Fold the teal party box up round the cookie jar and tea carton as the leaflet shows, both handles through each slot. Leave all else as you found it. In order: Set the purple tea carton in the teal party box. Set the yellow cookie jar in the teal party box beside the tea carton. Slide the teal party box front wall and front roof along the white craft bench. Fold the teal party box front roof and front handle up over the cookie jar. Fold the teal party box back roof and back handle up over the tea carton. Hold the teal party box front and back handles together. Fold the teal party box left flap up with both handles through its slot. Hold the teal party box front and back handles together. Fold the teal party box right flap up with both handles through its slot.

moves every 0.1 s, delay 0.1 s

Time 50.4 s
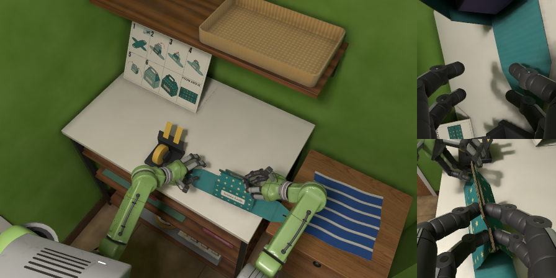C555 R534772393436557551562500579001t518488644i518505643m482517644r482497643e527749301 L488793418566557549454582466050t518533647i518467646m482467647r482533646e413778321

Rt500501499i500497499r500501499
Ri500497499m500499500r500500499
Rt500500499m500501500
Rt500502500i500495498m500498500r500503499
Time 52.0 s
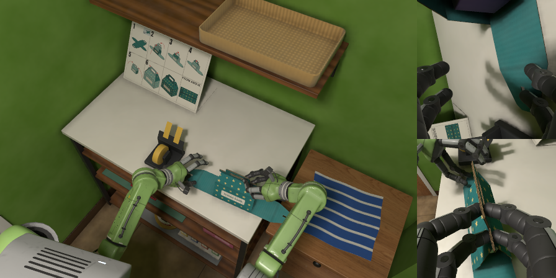C555 R534772393436557551562500579000t518490643i518503643m482513643r482499642e527749301 L488794417564558550455582464095t518556647i518445647m482445647r482555647e413779319

R499504499 L498499495501497500500
R499507499 L497499495501497500500
R499509499 L497500495500497500500
R499512499500499499500 L498499495
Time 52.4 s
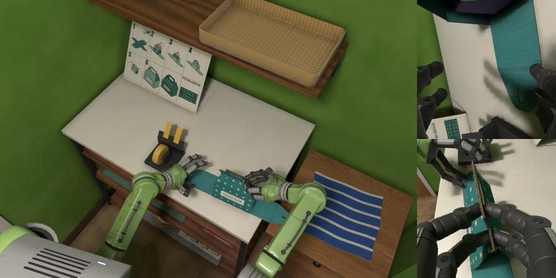C555 R534773393436557551562499579000t518490643i518503643m482513643r482500642e527750301 L486793414562557554457582463099t518558647i518442647m482442647r482557647e412779317

R499514500499495500500 L498500496500498500500
R499516500498492500500 L498501496500497500500
R499515500498489501500t500514493i500477486m500479490r500520487 L499501496500497500500
R499512499499488501500 L499500496500497500500
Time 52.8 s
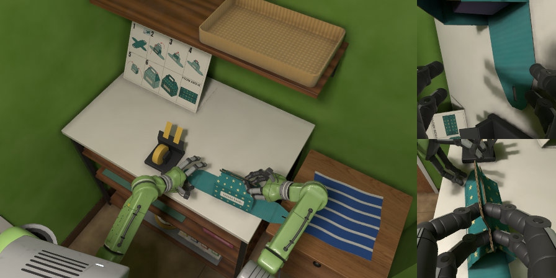C555 R535776393431557545554499584000t518490643i518504643m482514642r482498642e530747305 L486794413560557556458582461099t518558647i518442647m482442647r482558647e411779314

R501503498501491503500i500477485m500480491r500523485 L498499496500497500500
R503499496502495505500 L497499495500497500500
R506499494502498507500 L497499494
R507500494503499507500 L498499494500498500500
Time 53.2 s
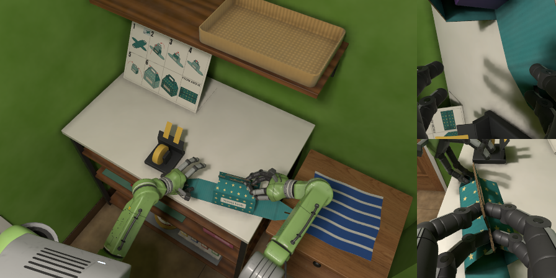C555 R536775392424551540547499588000t518490643i518504643m482514642r482499642e534743307 L485793411558557558459582460099t518558647i518442647m482442647r482558647e410780312

R507500494502500506500 L498499496500497500500
R505501495501500505500 L498500496500497500500
R503502497501500504500
L499500497500499500500
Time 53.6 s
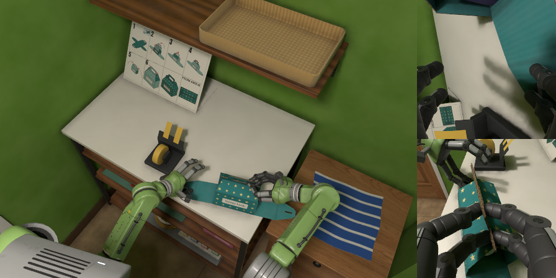C555 R538775391421545542547499588000t518490643i518504643m482514642r482499642e536742307 L484793410556557560461582458099t518557647i518442647m482442647r482558647e409780310

Lt500501500
hold
hold
Lt500502499
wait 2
R498503498499499499500 L499498500
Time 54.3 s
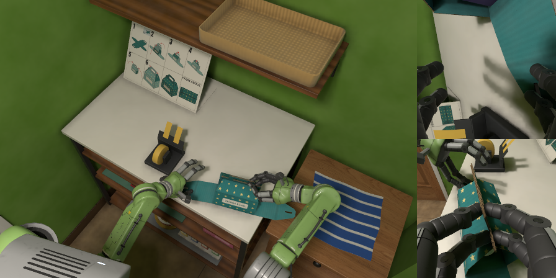C555 R538775391421545542547499588000t518490643i518504643m482514642r482499642e537742307 L484793410556557560461582458100t518558646i518442647m482442647r482558647e409780310

R496503498498500498500 L499496499
R494503499498501497500 L499493499
R494503500497502497500 L500492499t500500501
R495502501496504498500i500476484r500521487 L499494498t500499501
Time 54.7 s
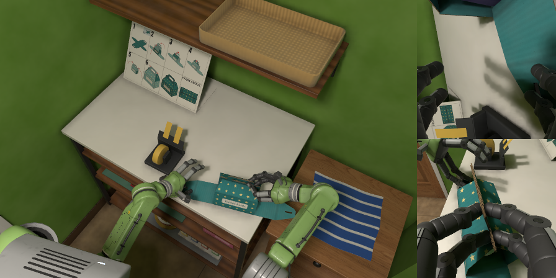C555 R537775391423549542547499588000t518490643i518504643m482514642r482499642e534744306 L484792410556557560461582458101t518559646i518442647m482442647r482558647e409779310

R498502501495506500500 L499497498
R500502501494507502500 L499499497
R501502501494508502500 L499499497
R501502500494509503500 L498499497
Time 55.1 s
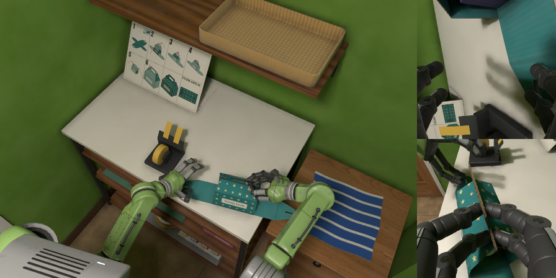C555 R537775393427552545555504584000t518490643i518504643m482514643r482500642e532745305 L483791409556557560461582458100t518558647i518442647m482442647r482558647e408779310

R501503500494509503500 L498499497
R501503500494509503500 L499500497
R500503501494508502500 L500501497
R498504502495506501500 L501502499500501500500
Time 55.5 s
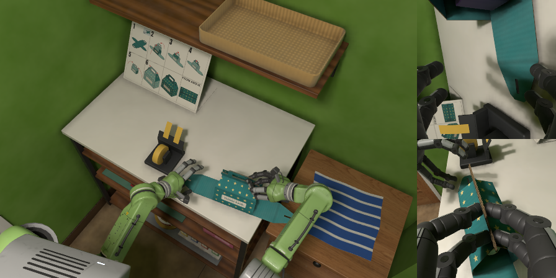C555 R537775393431553550564512576000t518490643i518504643m482514643r482499642e531746303 L483790408556557560461582458100t518558647i518442647m482442647r482558647e408779309

R496505502495503499500 L503503500500502500500
R494505500496501497500 L504504500500502500500
R493505499497500497500 L504504500500502500500
R492506497497500498500 L504504500500502500500
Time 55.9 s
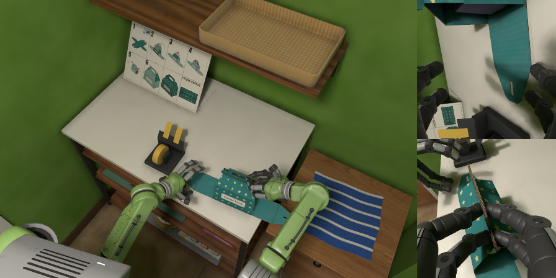C555 R536775394435558549567513573000t518491643i518504643m482514643r482499642e529747303 L484792408557557559460582459100t518558647i518442647m482442647r482558647e408779310

R492505494 L503503501500502500500
R494505492499500501500t501513493i500475483r500522485 L502502500
R497504492500500502500 L501501500
R501503493501500504500
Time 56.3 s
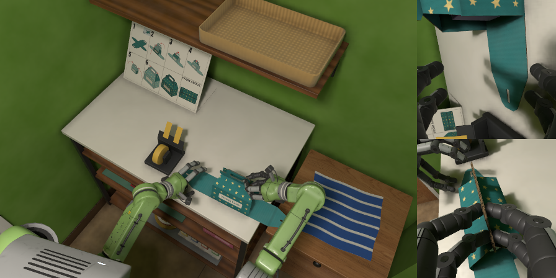C555 R534776392435558549567513573000t518491643i518504643m482513643r482499642e527748301 L486793408558558558459582460100t518558647i518442647m482442647r482558647e409780310

R505502493502500505500
R507502493502500507500
R508502493502500507500
R506503494502500506500
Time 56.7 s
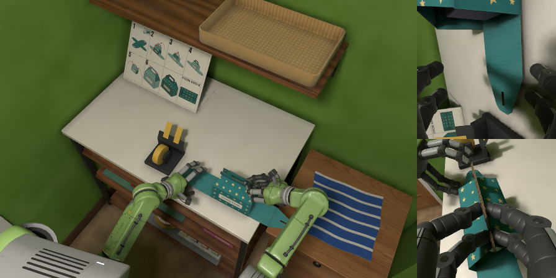C555 R536775391431552551566515573000t518491643i518504643m482513643r482499642e529749300 L486794408558558558459582460100t518558647i518442647m482442647r482558647e409780310

R504503495501500504500
hold
hold
hold
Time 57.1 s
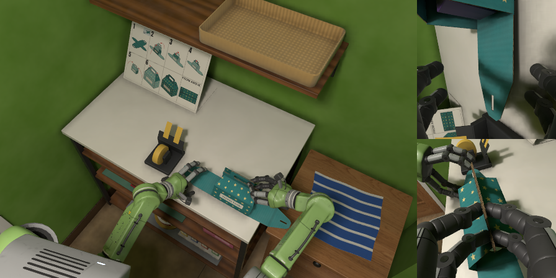C555 R537775390429547553566516573000t518491643i518504643m482513643r482499642e530749299 L486794408558558558459582460100t518558647i518442647m482442647r482558647e409780310

L498499502
L498499504
Rm500481491 L502499509500499500500
L507500514
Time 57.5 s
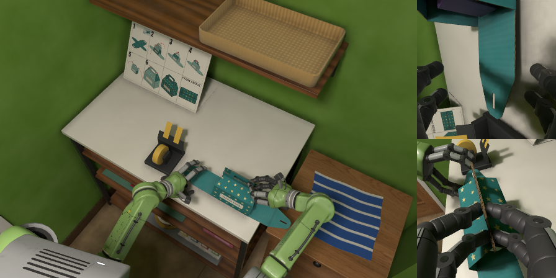C555 R537775389429547553566516573000t518491643i518504643m482513643r482499642e530749299 L486793411558558558459582459100t518558647i518442647m482442647r482558647e410779312

L510499517500500500500
L510498517500501500500
R498504499499500499500 L507494513500503500500
R496504500498500497500 L505490509500505500500
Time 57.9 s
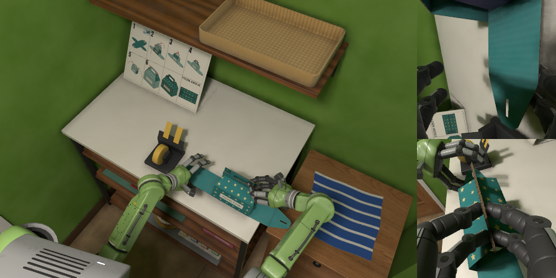C555 R537775390430548553566516573000t518491643i518504643m482513643r482499642e530749299 L490793417559558557459582460100t518558647i518442647m482442647r482558647e414778318

R493505502496499495500 L503485504501507500500
R491505503495499494500 L503483500500508500500
R491505503495500494500 L504481498500510500500
R493506502495500495500 L506480497500511500500
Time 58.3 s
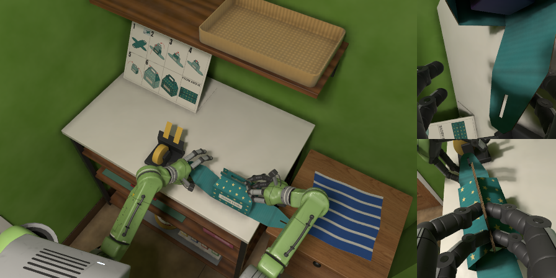C555 R534776391434556550567514573000t518491643i518504643m482513643r482499642e528749300 L492786417565557550454582465100t518558647i518442647m482442647r482558647e415776323

R495506500497500497500 L508480496500512500500t500500499
R497507498498500498500t500512494i500474482m500482492r500523484 L510480496500514500500
R496507497 L511480495500515500500
R496506496 L513480494500515500500
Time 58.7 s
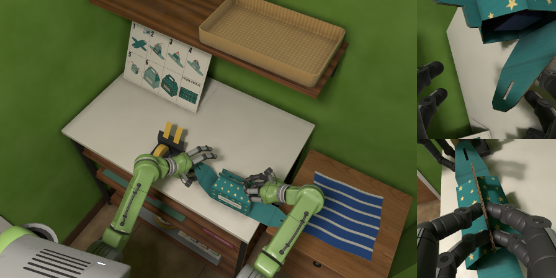C555 R534777391436559549567513573000t518491643i518504643m482513643r482499642e526749300 L496778415573557537448582475100t518558646i518442647m482442647r482558647e418773330

R496506495 L515481493500515500500t500500501
R496506495 L517482492499516500500
L519483490499516500500
R497505497 L519484490500514499500t500499500
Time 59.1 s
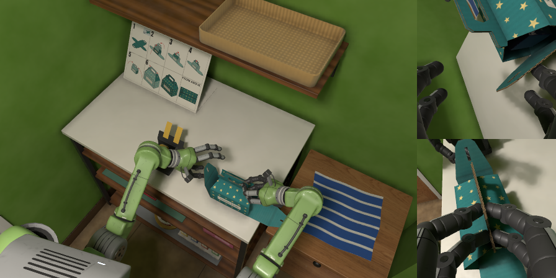C555 R533778390436559549568513573000t518491643i518504643m482513643r482498642e525750299 L503770411579558519444582487100t518559647i518442647m482442647r482558647e422767337

R497503498 L517489491500512500500
R498501498 L513492493500509500500
R498498499r500524483 L507495495
R498497499
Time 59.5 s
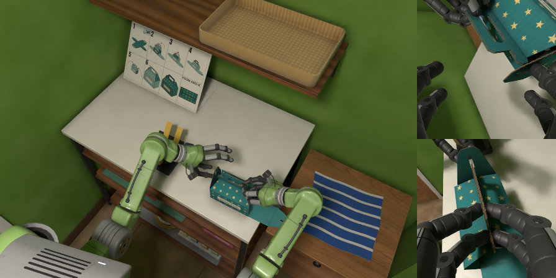C555 R533777390436559549568513573000t518491643i518504643m482513643r482498642e525750299 L509767408581557509443582494100t518558647i518442647m482442647r482558647e425764341

R498498499 L500500499500501500500
R498499499
hold
hold
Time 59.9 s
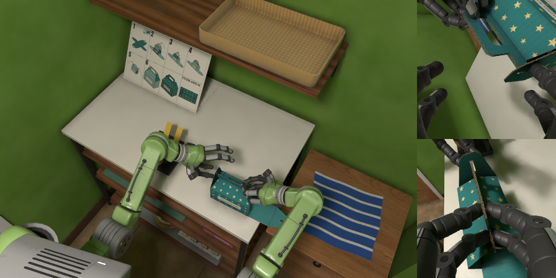C555 R532776390436559549567514573000t518491643i518504643m482513643r482499642e525749299 L509767408581557508443582495100t518558647i518442647m482442647r482558647e425764342

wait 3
L500499499
R498501499
R498500499 L501499498
L502499498500501500500
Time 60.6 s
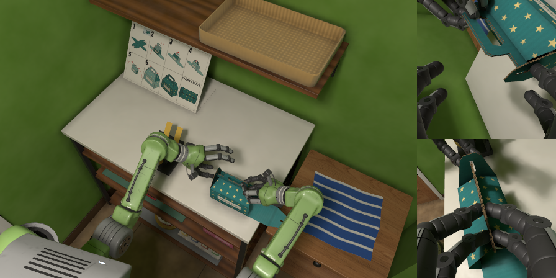C555 R532776389436559549567514573000t518491643i518504643m482513643r482499642e525749299 L510767408581557508443582495100t518558647i518442647m482442647r482558647e425764342

R498501499 L503499497
L503500497500501500500
L504500496500501500500
L504500496500502499500
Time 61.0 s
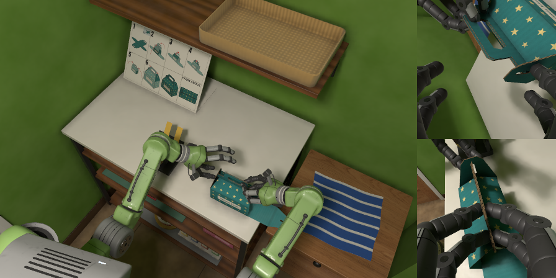C555 R532775389436559549567514573000t518491643i518504643m482513643r482499642e525749299 L511767407581558507442582495100t518558647i518442647m482442647r482558647e426764342

L505500496
L504500497500501500500
L504500497499501500500
L504500497
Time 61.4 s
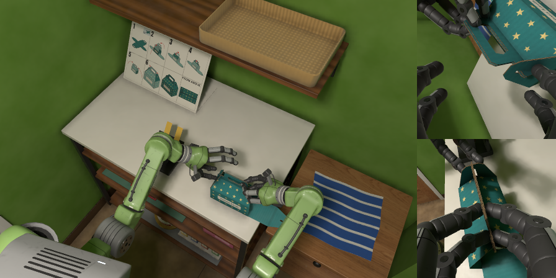C555 R532775389436559549568514573000t518491643i518504643m482513643r482499642e525749299 L513767406581558505442581497102t518560646i518442647m482442647r482558647e427763342

L503501497t501497501
L502500497500500499500
Lt501495501
hold
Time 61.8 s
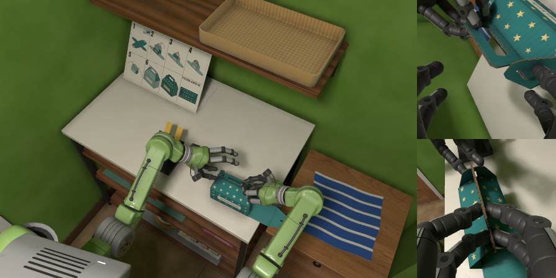C555 R532775389436559549567514573000t518491643i518504643m482513643r482499642e525749299 L513767406581558505442581498102t518561646i518442647m482442647r482558647e427763342

L501501499t502494501
R500499499500500500500
Lt502494501
Lt501494501
Lt500494500
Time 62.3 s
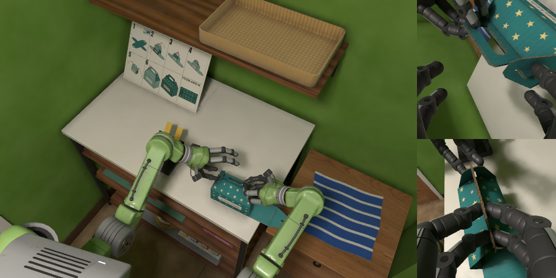C555 R533775389436559549568513572000t518491643i518504643m482513643r482499642e525749299 L513767406581558505442581498100t519559647i518442647m482442647r482558647e427763342

R499499499
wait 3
Rt501511495i499475483m499483492r499523484 L500499499t500496501i500501500
Rt500505498i499487493m499491497r499512494 L497497498t500494501i500505500m500504500r500496500
Rt500500499i500499500m500500501r500501500 L493494498498499499500t500495500
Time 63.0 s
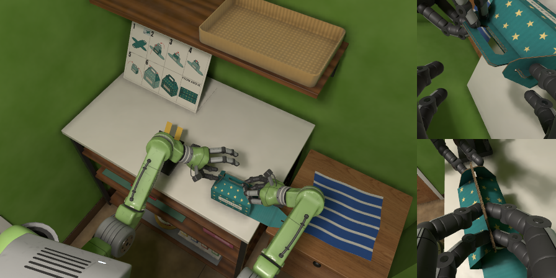C555 R533775389436559549568514573000t518490643i518504643m482513643r482499642e525749299 L513767405581558504442582497092t519553647i518445647m482444647r482556647e427763342

Rt500499500i500501500m500501500r500499500 L488490499492497499500i500505500m500504500r500496500
Rt500499500i500501500m500502500r500498500 L485488500486495499500i500505500m500504500r500495500
Rt500498500i500501499m500502499r500498499 L486489500478492500500t500499500i500505500m500504500
Rt500497500i500502500m500503500r500497500 L488489500471490500500i500505500m500504500r500495500
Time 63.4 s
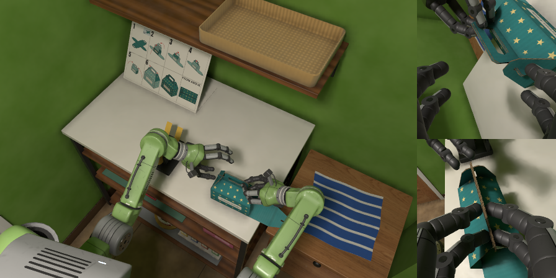C555 R533775389436559549567514573003t518488643i518507643m482516643r482496642e525749299 L508762405582558498444578472085t519551646i518451646m482449647r482551647e425760344

R499499498t500488502i500517502m500511502r500483503 L490489500468489500500t500497500i500505500m500504500r500495500
R501498497499500500500t500481503i500525503m500518503r500475504 L491490500467489500500t500497500i500505500m500505500r500495500
R507492492t500478502i500526502m500522502r500472503 L496493498467490502500t500497500i500505500m500505500r500495500
R513486488t500479502i500523501m500523502r500474502 L502496496467491503500t500497500i500505500m500505500r500495500
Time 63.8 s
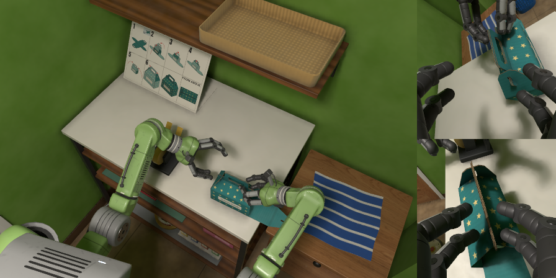C555 R535773387436560548568514572049t518466646i518531646m482535646r482471646e526748298 L505759405582555483450553432076t519548646i518456646m482454647r482545647e425753349

R518483484501500498500t501480501i500521501m500522501r500477501 L515502491467492505500t500497500i500505500m500505500r500495500
R519483481503501495500t501481500i500520500m500520500r500479500 L527507487468494507500t500496500i500505500m500505500r500495500
R517487477506502488500t500484500i500517500m500517500r500482500 L531511485470497508500t500496500i500505500m500505500r500495500
R513493474510503481500t500492500m500509500 L528514486475498507500t500495500i500505500m500505500r500495500
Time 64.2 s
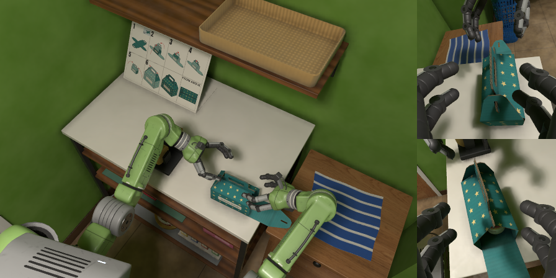C555 R542768381442563552570505572091t519445647i518552647m482557647r482448647e526747293 L514762400578552467452517414067t519544646i518461646m482459647r482540647e430746354

R509498471513505474500t500497500m500502500 L520515490484498505500t500495500i500505500m500505500r500495500
R506501470514506471500m500498500 L511516493492499502500t500495500i500505500m500505500r500495500
R505502470514505469500 L505516496t500495500i500505500m500505500r500495500
R505504473514504469500 L502518497499500500500t500495500i500505500m500505500r500495500
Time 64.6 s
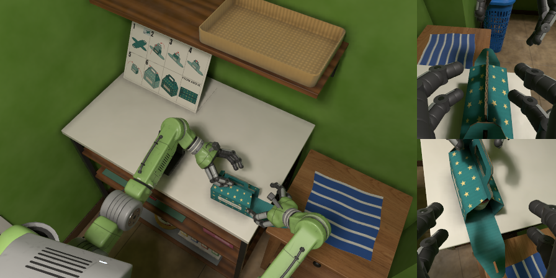C555 R546768369474568568568463563099t519442647i518557647m482559647r482442647e513760278 L520769397576550459453500412055t519538646i518467647m482465647r482534647e434746356

R506511480512502468500 L503517498t500495500i500505500m500505500r500495500
R507518489509500468500 L503515498t500495500i500505500m500505500r500495500
R508526498506497467500 L502510499t500495500i500505500m500505500r500495500
R507531503503495467500 L500505500t500495500i500505500m500505500r500495500
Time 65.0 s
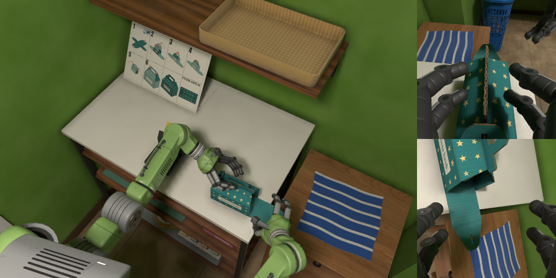C555 R551777364508562578538426556099t519442647i518557647m482559647r482442647e500773266 L522775396576550459453500412041t519531646i518473647m482471647r482528647e435748355

R506532506502496472500 Lt500495500i500505500m500506500r500495500
R505531506502497479500 Lt500495500i500505500m500506500r500495500
R503528505501498488500 Lt500495500i500505500m500506500r500495500
R501525504 Lt500495500i500505500m500506500r500495500
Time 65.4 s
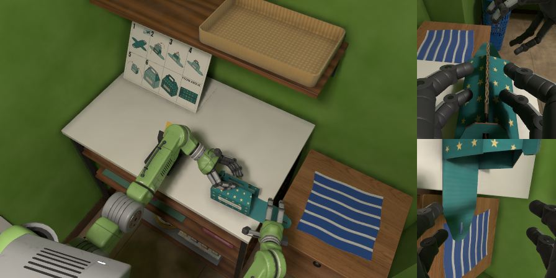C555 R553789366520558579516418556099t519442647i518557647m482559647r482442647e495779260 L522775396576550459453500412031t519525646i518479647m482477647r482523647e435748355

R500516504500500499500 Lt500495500i500505500m500506500r500495500
R500509502 Lt500495500i500505500m500506500r500495500
Lt500495500i500505500m500506500r500495500
Lt500495500i500505500m500506500r500495500
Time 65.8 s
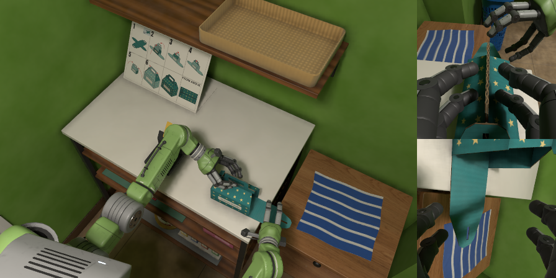C555 R553793368521558579515418556099t519442647i518557647m482559647r482442647e494780260 L522775396576550459453500412017t519518646i518485647m482485647r482516647e435748355

Lt500495500i500505500m500506500r500495500
Lt500495500i500505500m500506500r500494500
Lt500495500i500505500m500506500r500494500
Lt500495500i500505500m500506500r500494500
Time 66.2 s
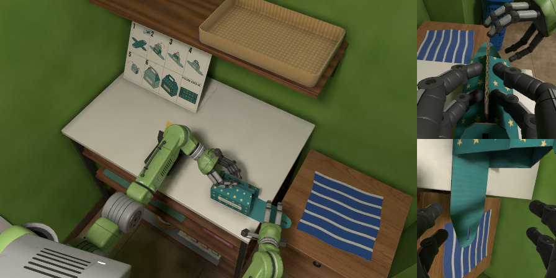C555 R553793368521558579515418556099t519442647i518557647m482559647r482442647e494780260 L522775396576550459453500412007t519513646i518490647m482491647r482511647e435748355

Lt500495500i500505500m500505500r500494500
Lt500495500i500505500r500500499
Lt500495500i500501500m500501499r500500499
Lt500492496i500514493m500515493r500484493
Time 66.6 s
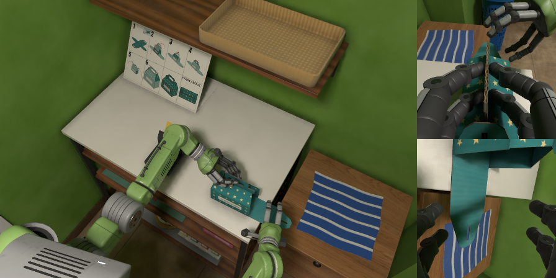C555 R553793368521558579515418556099t519442647i518557647m482559647r482442647e494780260 L522775396576550459453500412000t519508647i518492648m482493648r482510647e435748355

L499499499500500499500t500484491i500526485m500527484r500471485
L497498500499500498500t500477485i500535476m500536475r500464477
L494497502498500496500
L492496503497500494500t500479487m500535476
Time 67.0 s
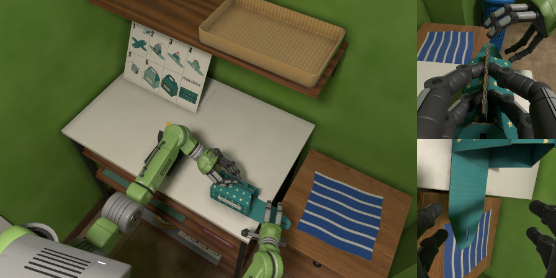C555 R553793368521558579515418556099t519442647i518557647m482559647r482442647e494780260 L521775397578547458453500412000t519506646i518494647m482495647r482507646e434748356

L491496504496500493500r500466478
L491496504496500494500
L493497503497500495500
L495498501
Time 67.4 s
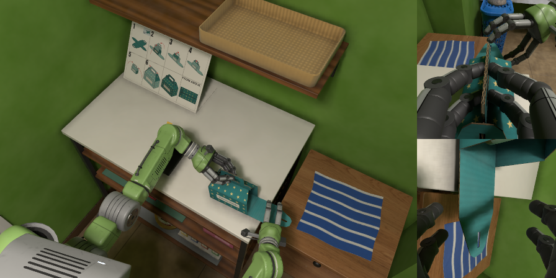C555 R553793368521558579515418556099t519442647i518557647m482559647r482442647e494780260 L518773399581538456453499412000t519506646i518494646m482495647r482507646e432749357

L497499500499500498500
hold
hold
R500500499500502500500
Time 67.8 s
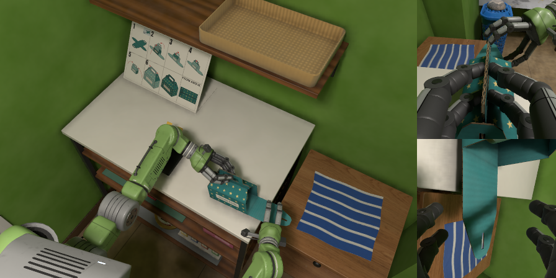C555 R553793368521558579515418556099t519442647i518557647m482559647r482442647e494780260 L517773399582537456453499412000t519506646i518494646m482495647r482507646e431749357

R501500500501503500500 L500499499
R504499507
R508499513500501500500
R510498517
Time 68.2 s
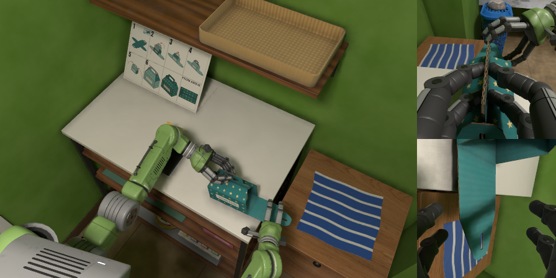C555 R555793370523557579517418555099t519442647i518557647m482559647r482442647e496780262 L517773399582537456453499412000t519506646i518494646m482495647r482507646e431749357

R510497516500499500500 L500499499500500500500
R507493512500497500500 L501500498501500501500
R504489508500495499500 L502500497501500502500
R501485504500493499500 L504501496502500503500
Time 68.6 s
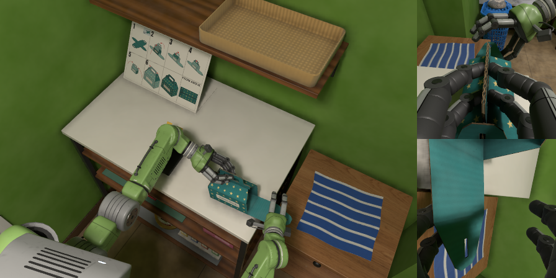C555 R559790376519557580513418556100t519442647i518557647m482559647r482442647e501779268 L518773398581539457453500412000t519506646i518494646m482494647r482507646e432749357

R499482503500491500500 L505502496503500505500
R496480503500490500500 L506502495503500505500
R494480504500489500500 L506502495503500505500
R492480505500487500500e514494513 L505502496502500505500
